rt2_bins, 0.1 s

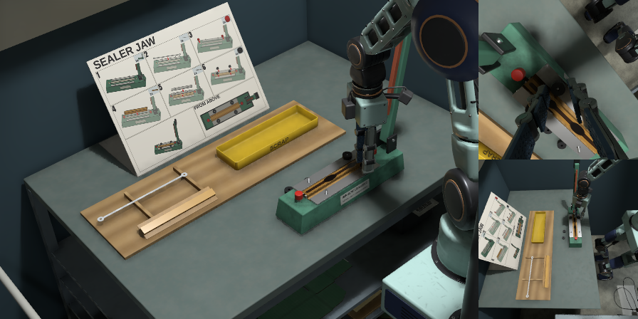R 405 -105 91, 0 0 -100, -90 44 0, 30. Base. Camera -523 875 1151, 65 -45 -61, -61 -79 -8

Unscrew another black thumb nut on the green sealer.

0 128 128 128 128 128 98 234 128 128 128
